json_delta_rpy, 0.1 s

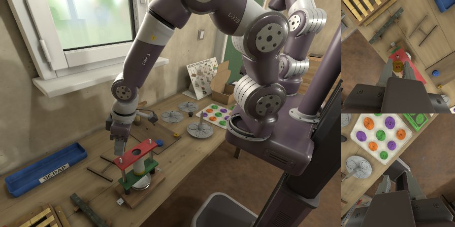R 239 -327 275, 0 0 -100, -60 -80 0, 42. L 346 465 271, 16 14 -98, 68 -73 1, 28. Base. Camera -48 661 666, 56 -63 -53, -74 -67 1

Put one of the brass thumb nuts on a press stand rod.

{"right": {"position": {"x": 1.8, "y": 0.1, "z": -0.4}}, "left": {"position": {"x": 1.8, "y": 0.1, "z": -0.7}, "grip": 0.20}, "base": {"forward": -1.4, "left": -0.2, "turn_left": 0.0}}
